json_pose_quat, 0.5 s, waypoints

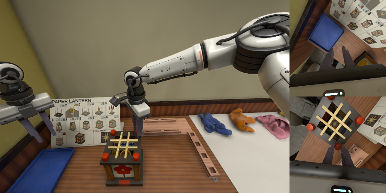R 491 -85 996, 0 0 -100, 97 24 0, 24. L 540 280 1026, -1 0 -100, 55 -84 0, 32. Base. Camera 157 -24 1374, 83 -23 -50, -27 -96 0
{"right": {"position": [0.491, -0.085, 0.996], "rotation": [0.001, 0.616, 0.787, 0.002], "gripper": 0.024}, "left": {"position": [0.540, 0.280, 1.026], "rotation": [0.000, -0.958, -0.287, 0.003], "gripper": 0.032}, "base": [0.000, 0.000, 0.000]}

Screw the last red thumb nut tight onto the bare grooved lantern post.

{"right": {"position": [0.492, -0.085, 0.995], "rotation": [-0.001, 0.722, 0.692, 0.000], "gripper": 0.032}}
